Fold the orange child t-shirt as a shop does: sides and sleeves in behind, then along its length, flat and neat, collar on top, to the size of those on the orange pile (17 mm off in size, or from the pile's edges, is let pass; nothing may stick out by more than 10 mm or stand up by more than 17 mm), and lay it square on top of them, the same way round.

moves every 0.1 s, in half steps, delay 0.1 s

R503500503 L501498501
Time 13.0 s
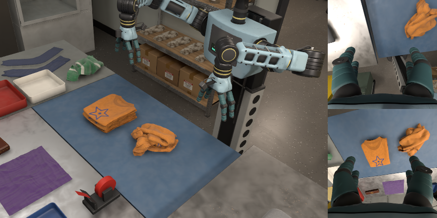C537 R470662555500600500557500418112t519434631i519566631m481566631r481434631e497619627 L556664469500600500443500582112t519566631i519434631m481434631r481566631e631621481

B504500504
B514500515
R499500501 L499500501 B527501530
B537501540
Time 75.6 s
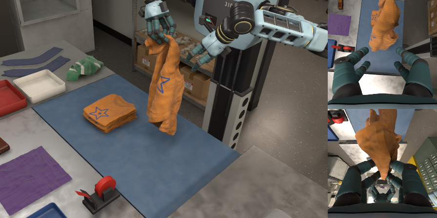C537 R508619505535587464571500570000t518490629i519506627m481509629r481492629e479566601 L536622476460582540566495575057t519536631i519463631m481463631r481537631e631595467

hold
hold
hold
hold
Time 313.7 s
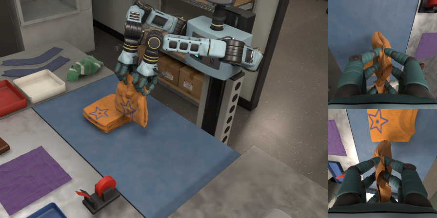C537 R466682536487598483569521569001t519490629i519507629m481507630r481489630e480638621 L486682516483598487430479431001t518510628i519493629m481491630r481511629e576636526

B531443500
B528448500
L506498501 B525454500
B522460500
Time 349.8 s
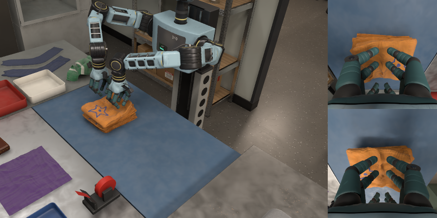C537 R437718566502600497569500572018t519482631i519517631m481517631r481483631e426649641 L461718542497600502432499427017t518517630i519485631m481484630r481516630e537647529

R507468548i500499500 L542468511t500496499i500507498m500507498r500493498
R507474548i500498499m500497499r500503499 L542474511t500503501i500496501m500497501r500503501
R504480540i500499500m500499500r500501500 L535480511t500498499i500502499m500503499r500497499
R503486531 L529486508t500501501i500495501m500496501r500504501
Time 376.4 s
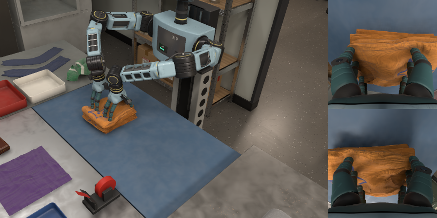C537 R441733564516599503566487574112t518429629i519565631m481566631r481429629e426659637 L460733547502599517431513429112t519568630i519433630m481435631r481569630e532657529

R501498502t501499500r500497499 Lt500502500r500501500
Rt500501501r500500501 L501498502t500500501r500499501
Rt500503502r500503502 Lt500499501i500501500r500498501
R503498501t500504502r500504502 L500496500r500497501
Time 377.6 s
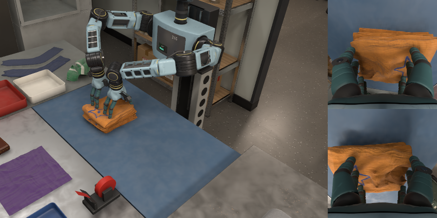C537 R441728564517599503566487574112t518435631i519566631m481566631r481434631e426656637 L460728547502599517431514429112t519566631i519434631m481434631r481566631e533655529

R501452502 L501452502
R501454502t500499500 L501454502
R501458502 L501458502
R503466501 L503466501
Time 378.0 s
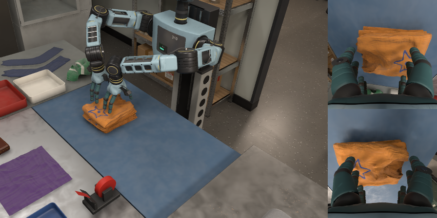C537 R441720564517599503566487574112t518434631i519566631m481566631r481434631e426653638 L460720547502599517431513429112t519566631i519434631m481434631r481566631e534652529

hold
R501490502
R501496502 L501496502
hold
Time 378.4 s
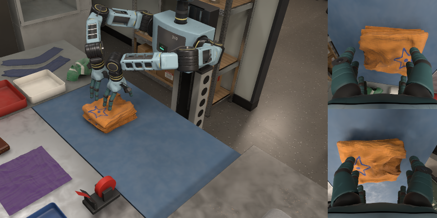C537 R441717564517599503566487574112t518434631i519566631m481566631r481434631e427651638 L460717547502599517431514429112t519566631i519434631m481434631r481566631e534650529

hold
R503500505t500502500i500498500m500497500r500502500 L506500501498500501500t500498500i500502500m500502500r500497500
R503500508499502503500t500505501i500493502m500492502r500507502 L508500502497500502500t500495502i500507503m500507503r500493503
R502500511t500516504i500476505m500476505r500523505 L513502501t500484504i500524505m500524505r500476505
R501500513499502506500t500504500i500496500m500495500r500504500 L513502501496498500500t500496500i500504500m500504500r500496500
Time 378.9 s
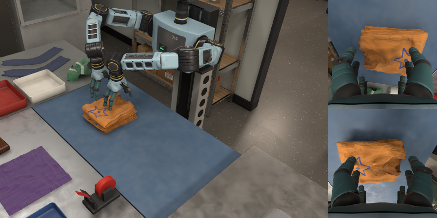C537 R441717565516599503567487573109t518437632i519562632m481562632r481438632e427651639 L460717547501599516431512429109t519563632i519438632m481438632r481562632e535650529

R501502513499502506500t500501499 L513502501496498500500
R503502512499502506500t500497497i500506496m500504497r500494496 L513502501496498500500t500503497i500494496m500494496r500506496
R503502512500502504500t500501499i500501498r500499498 L513500501496498500500t500499499i500499498m500499498r500501498
R503502512500502504500t500503499i500498499m500497499r500502499 L513500501496498500500t500496499i500502499m500502499r500498499
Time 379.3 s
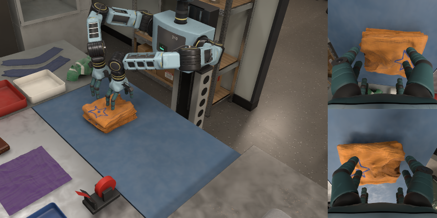C537 R441718567513599502568490573100t518441631i519558632m481556632r481442632e426650641 L462718547501599514432511428101t519559631i519442632m481442632r481558632e536649528

R503500512500502504500t500505500i500496500r500504500 L513500501496500500500t500495500i500504500m500504500r500496500
R503500512499502506500i500496500m500495500r500504500 L513502501496500500500t500495501i500508501m500508501r500492501
R500500512t500505500i500496500r500504500 L513502501496500500500t500484501i500526501m500526501r500474501
R500502512500504504500t500505500i500496500m500495500r500504500 L513502501496498500500t500496500i500504500m500504500r500496500
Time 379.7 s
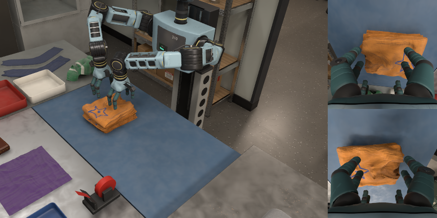C537 R441718569510599501569492572092t518446631i519554631m481553631r481446631e426649642 L464718547500599511432508427089t519553632i519448632m481448632r481552632e538648528

R501502513500504504500t500505500i500496500m500496500r500504500 L513502501496498500500t500498499i500501499m500500499r500499499e504490502
R503502512t500505500i500496500m500495500r500504500 L513502501496498500500t500495500i500506499m500506499r500494499
R503502512499502506500t500505500i500496500m500496500r500504500 L513500501496500500500t500486499i500520498m500520498r500480498
R503500512t500505500i500496500m500495500r500504500 L513500501494500499500t500497500i500504500m500504500r500496500
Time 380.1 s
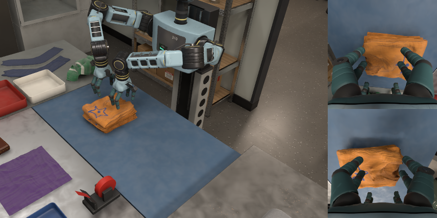C537 R441718570508600501570493571082t518452631i519550631m481548631r481450631e425649644 L466718547500600508433506426071t519544632i519458632m481458632r481542632e539646528

R503500512499502506500t500504500i500496500m500496500r500505500 L513500501494500499500t500488498i500516497m500516497r500484497
R503500512t500505500i500496500m500495500 L513502501496498500500t500502500i500493500m500493500r500507500
R502502511500502504500i500495500m500495500r500505500 L513502501496498500500
R502502511500502504500t500505500m500495500r500505500 L513502501496498500500t500503500i500493500m500493500r500507500
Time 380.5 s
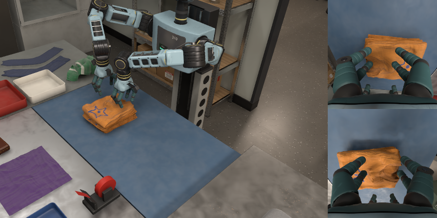C537 R442719572506600501571496570072t518458631i519546631m481543631r481455631e425648645 L468719547500600506433504426052t519536631i519468631m481468631r481533631e540645528

R502502511500504504500t500504500i500495500m500495500r500505500 L512502500496500500500
R501502513499504506500t500505500i500495500m500495500r500505500 L513502501496500500500i500501500m500501500
R501502513t500504500i500495500m500495500r500505500 L513500501496500500500t500493500i500512499m500512499r500488499
R501502513499502506500t500505500i500495500m500495500r500505500 L513500501496498500500t500495500i500505500m500505500r500495500
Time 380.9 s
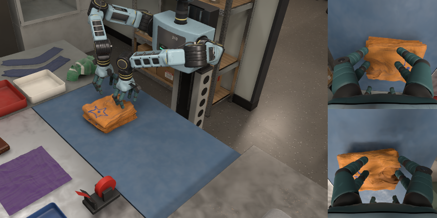C537 R441719574503600500573498569061t518463631i519541631m481538631r481460631e425647647 L469719547500600503434502425059t519538631i519463631m481463631r481537631e541644528

R503500512i500495500m500495500r500505500 L513500501496498500500t500498500i500502500m500502500r500498500
R502502511500502504500i500495500m500497500r500505500 L510502501t500490499i500514498m500514498r500486498
R503510508503502501500i500495500r500504500 L508510502499500498500t500499500i500499500m500499500r500501500
R503520505505502497500t500506499i500491499m500491499r500509499 L506520501502500496500
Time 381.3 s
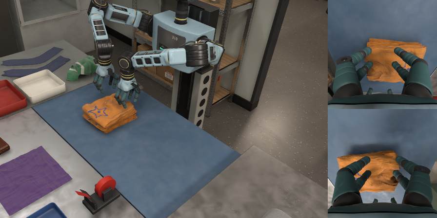C537 R442720576500600500573500568052t518467631i519535631m481533631r481465631e424647648 L471719547500600501434500425041t519530631i519473630m481473630r481528630e542643527

R501528502t500501500i500499500m500499500r500501500 L503528501
R501532502i500499500r500501500 L502534499502500496500
R501534502i500502500r500498500 L501534502
R502534503 L502534503
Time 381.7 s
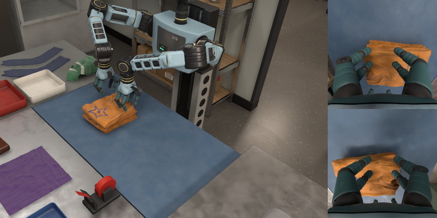C537 R442724576502600502574497567047t518469631i519532631m481531631r481469631e424648647 L471724547502600502434503425048t519532631i519468631m481468631r481532631e541645527

R501532502e501510490 L501532502
R503530501m500501500e501508490 L503530501
R503526501 L503526501
R501520502 L503520501
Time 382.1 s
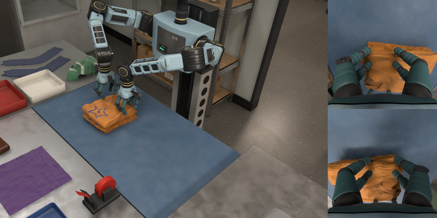C537 R442730576502600502574497567048t518468631i519533631m481532631r481468631e424650646 L471730547502600502434503425048t519532631i519468631m481468631r481532631e540648527

R501512502 L501514502
R501506502
hold
hold
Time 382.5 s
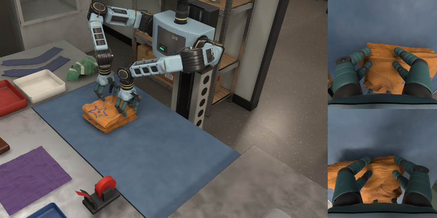C537 R442732576502600502574497567048t518468631i519533631m481532631r481468631e424651645 L471732547502600502434503425048t519532631i519468631m481468631r481532631e539649527

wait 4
L503500501
hold
Lm500500501
R501500502m500501500
R501504502498500501500 L501504502498500501500
R501508502497498502500 L501506502498500504500
L503506501
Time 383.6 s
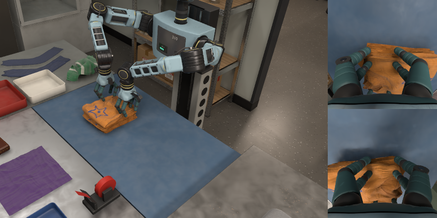C537 R442733576502600502574497567048t518468631i519533631m481533631r481468631e424651645 L471733547502600502434503425048t519532631i519468631m481467632r481532631e539649527

R499504503498496501500 L503504501498502501500
R499502506500494500500 L504502500
R497500507500492500500 L504502500500504500500
R497500507500490500500 L504500500
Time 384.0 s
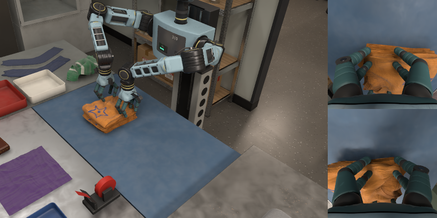C537 R441733576501600501572498569048t518468631i519533631m481533631r481468631e423652646 L472733547501600501434502425048t519532631i519468631m481468632r481532631e539649527

R497500507500490500500 L504500500500504500500m500500499r500500501
R494500506501490502500 L506500498
R494500506501490502500 L506500498500504500500
R494500506500490500500m500500501 L506500498500504500500
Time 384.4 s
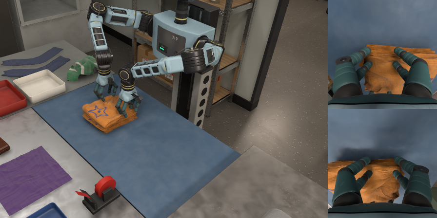C537 R440733577501600501568498573048t518468631i519533631m481533631r481468631e423652647 L472733546501600501432502427048t519532631i519468631m481468631r481533631e540649526

R499498506500492500500
R500498504
Rm500499500r500499501
hold
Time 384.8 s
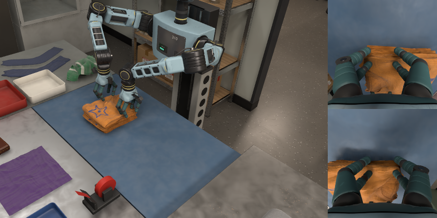C537 R440733578501600501565498576048t518468631i519533631m481533632r481468631e423652647 L473733546501600502431502428048t519532631i519468631m481468631r481533632e541649526

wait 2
R501500502m500500499 Lm500499500
R501502502r500501499 L502500499498500501500m500499501
R501506502498500501500m500501499 L503504501r500500499
R501508502497500502500 L503508501497500502500
R501508502m500501500 L503510501
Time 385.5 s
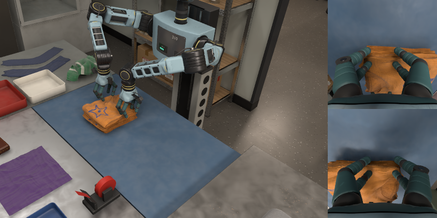C537 R440734578501600501565499576048t518468631i519533631m481532631r481468631e423652647 L473734546500600501431501428048t519532631i519468631m481467631r481532631e541649526

R501508502 L503508501
R501506502 L503506501
R501504502
R501502502m500501501 Lm500501500
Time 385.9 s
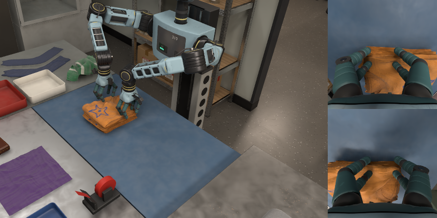C537 R440735578500600500565500576048t518468631i519533631m481532631r481468631e423653648 L473735546500600500431500428048t519532631i519468631m481467631r481532631e540650526

R501498502 L500498500
R501490502r500500501 L500490500r500500501
R501478502 L501478502
R501464502 L503464501
R501452502i500499500m500499500 L503454501
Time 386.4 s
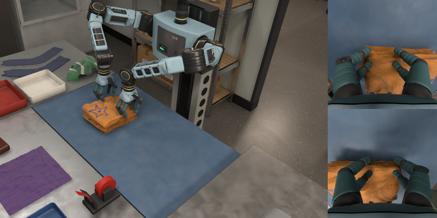C537 R440734578500600500565500576048t518468631i519533631m481533631r481468631e423652648 L473734546500600500431500428048t519532631i519468631m481468631r481532631e541649526

R503444501 L503446501
R503442501t500502500i500498500m500497500r500503500 L504442500
R500446500499502498500t500507499i500490499m500490498r500511498 L515444493501500502500
R497450499499504498500t500502500i500497500m500497499r500504499 L526446486
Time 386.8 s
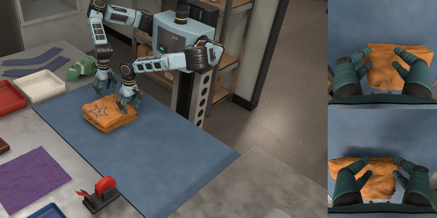C537 R440725578500600500565500576047t518468631i519532631m481532631r481468632e423649650 L473726546500600500431500428048t519532631i519468631m481468631r481532631e543646526

R493456497499506498500t500512497i500482496m500482495r500518495 L540452477504500502500
R495460496499506498500t500501500i500498500m500499500r500502500 L550456471
R494464494498506497500t500506499i500490498m500491499r500509498 L556460465504500502500e568486488
R492468495498506497500t500498502i500504502m500504502r500495502e505488504 L559462463e569488489
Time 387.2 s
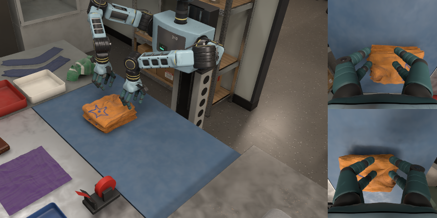C537 R439718578501600499567500574027t518477630i519520629m481520629r481481629e423647652 L478717543498600501431500428048t519532631i519468631m481468631r481532631e551643524

R491470496t500499501 L559466465
R491474496t500499501i500501501m500501501r500498501 L556470469
R491478496t500501500i500501501m500501501r500499501 L555474468
R491480496i500498500m500498500r500502500 L553476469
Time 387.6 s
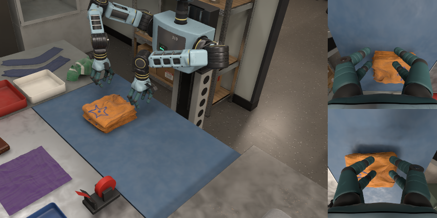C537 R437713577503600498569500573031t518476631i519523631m481523631r481477631e424645652 L488711536497600502431500428048t519532631i519468631m481468631r481532631e563641522

R491480496t500508498i500488497m500489497r500511497 L555478468
R491482496t500502499i500496499m500497499r500503499 L555480468
R491486496t500510497i500485495m500486495r500514495 L555484470
R491490496t500499501i500502501m500502501r500498501 L548486475
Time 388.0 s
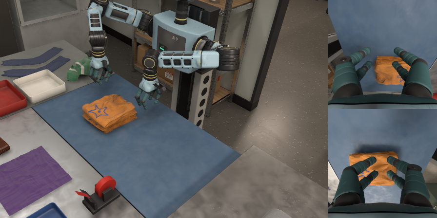C537 R435710576503600498569499573019t518481630i519516630m481517629r481484629e424644652 L497708531497600503431500428048t519532631i519468631m481468631r481532631e574643522

Rt500503500i500496499m500496500r500504500 L538490481
R496496500t500496502i500508503m500507503r500493503 L525494487
Rt500498501
R498498501 L506498498500500500500
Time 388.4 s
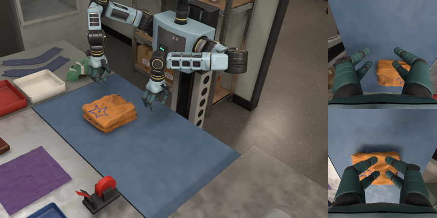C537 R434708575503600498569499573015t518483630i519513629m481515629r481486629e424644652 L503706527497600503431500428048t519532631i519468631m481468631r481532631e581645522

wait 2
Ri500501500
Rm500499500
R506500498
R510500494t500502500i500498500m500498500r500501500
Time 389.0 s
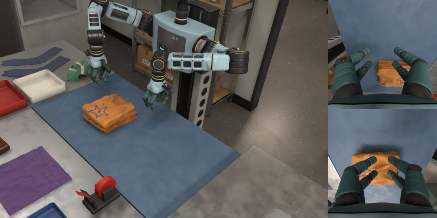C537 R434708575503600498569500573023t518481631i519519631m481519631r481481631e424644652 L504706526497600503431500428048t519532631i519468631m481468631r481532631e582645522

R516502485t500503499i500494498m500495498r500506498
R524504478499500503500t500502500i500497500m500498500r500502500
R530508472t500505498i500491497m500491497r500509497
R535512469501500502500t500501501i500499501m500500501r500500501
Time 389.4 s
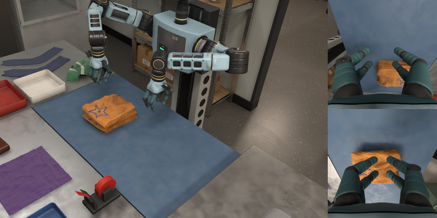C537 R436709573503600498569500573017t518483630i519516630m481516630r481484630e425644649 L504706526497600503431500428048t519532631i519468631m481468631r481532631e582645522

R534516467501500502500t500505499i500492498m500492498r500508498
R535518469t500499501i500501501m500501501r500499501
R533520470501500502500t500503499i500495499m500496499r500504499
R531522471501500502500t500510496i500485493m500485494r500515494
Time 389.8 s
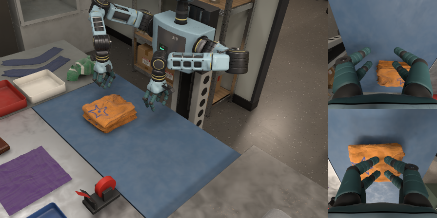C537 R441711567501600499569500573008t518486630i519511630m481511629r481489629e427644642 L504706526497600503431500428048t519532631i519468631m481468631r481532631e582645522

R528524473501500502500t500501500i500499500m500500501r500500501
R526528477t500509497i500487494m500487494r500513494
R524530478t500496502i500505503m500504502r500496502
R523534481t500504499i500493498m500492497r500508497
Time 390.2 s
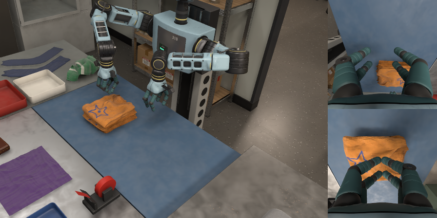C537 R446715562500600500569500573000t518490629i519505628m481507629r481493629e430646636 L504706526497600503431500428048t519532631i519468631m481468631r481532631e582645522

R520536483t500496502i500505503m500504502r500496502
R516536488t500503499i500496498m500495498r500505498
R512534493t500498501i500507502m500505502r500495502
R508530495t500499501i500506502
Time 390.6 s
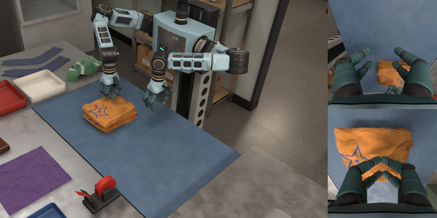C537 R450721558500600500569500573000t518490630i519505629m481507629r481492629e432649631 L504706526497600503431500428048t519532631i519468631m481468631r481532631e582645522

R506528498
R504528502
R503526505
R503526505
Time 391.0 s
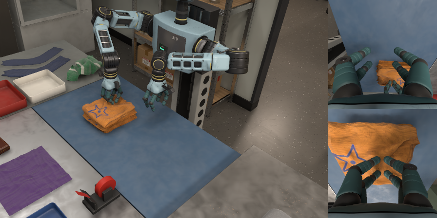C537 R451726557500600500569500573006t518489631i519511631m481511631r481489631e432651629 L504706526497600503431500428048t519532631i519468631m481468631r481532631e582645522

R504524507
R507522507
R508518509
R508516509
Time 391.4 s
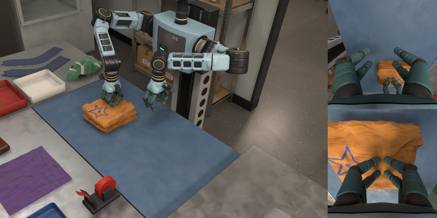C537 R451731558500600500569500573006t518489631i519511631m481511631r481489631e432653629 L504706526497600503431500428048t519532631i519468631m481468631r481532631e582645522

R509514511
R506514510
R505512508
R504510507
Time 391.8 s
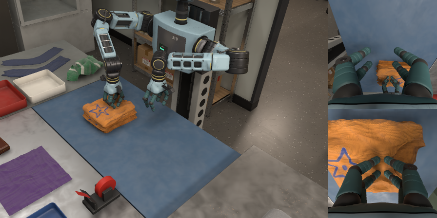C537 R453733559500600500569500573006t518488631i519511631m481511631r481488631e432654629 L504706526497600503431500428048t519532631i519468631m481468631r481532631e582645522

R504508507i500502501m500501501
hold
Ri500503501m500502501
hold
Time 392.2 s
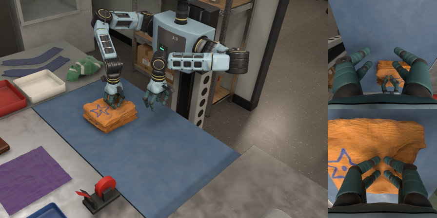C537 R453734560500600500569500573006t518488631i519510631m481511631r481488631e432654629 L504706526497600503431500428048t519532631i519468631m481468631r481532631e582645522

Rt501500500i500503501r500500501
Rm500502501
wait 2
R499502503
hold
Rt499500500
hold
R498500501r500500499
R497500499
R497496499
